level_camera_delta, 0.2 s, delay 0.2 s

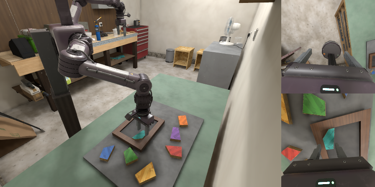R 6 565 537, 0 100 -1, -72 1 69, 47. L -171 204 1344, 0 100 0, 55 0 -83, 110. Base. Camera 638, -1 53 85, 100 1 0

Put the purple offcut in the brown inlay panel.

R587495511500558500540 L501500500500500500500 B500500500
